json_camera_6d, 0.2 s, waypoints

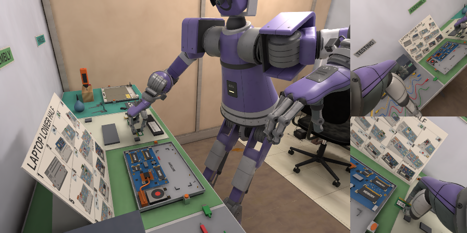R -164 58 937, 2 92 40, -92 17 -34, 4, tips 15 33 123, 16 60 125, 7 45 64, -10 43 56. L 247 28 435, 1 90 43, 98 -9 17, 96, tips 15 12 123, 21 -106 124, 4 -106 125, -13 -107 122. Base. Camera 528, -1 -90 -43
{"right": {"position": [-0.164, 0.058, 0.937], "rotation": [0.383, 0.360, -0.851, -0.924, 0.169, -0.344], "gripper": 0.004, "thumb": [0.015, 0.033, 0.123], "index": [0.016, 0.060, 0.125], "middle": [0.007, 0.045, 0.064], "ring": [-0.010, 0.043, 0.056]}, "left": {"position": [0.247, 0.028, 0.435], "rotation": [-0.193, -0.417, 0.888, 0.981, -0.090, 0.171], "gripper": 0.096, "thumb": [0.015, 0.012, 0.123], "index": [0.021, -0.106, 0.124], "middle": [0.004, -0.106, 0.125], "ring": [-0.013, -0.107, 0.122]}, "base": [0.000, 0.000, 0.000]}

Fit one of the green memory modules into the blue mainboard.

{"right": {"position": [-0.141, 0.084, 0.892], "rotation": [0.403, 0.387, -0.829, -0.915, 0.173, -0.364], "gripper": 0.000, "thumb": [0.016, 0.042, 0.120], "index": [0.017, 0.052, 0.122], "middle": [0.006, 0.044, 0.065], "ring": [-0.010, 0.043, 0.057]}, "left": {"position": [0.247, 0.028, 0.435], "rotation": [-0.194, -0.417, 0.888, 0.981, -0.090, 0.172], "gripper": 0.096, "thumb": [0.015, 0.012, 0.123], "index": [0.021, -0.106, 0.124], "middle": [0.004, -0.106, 0.125], "ring": [-0.013, -0.107, 0.122]}, "base": [0.000, 0.000, 0.000]}
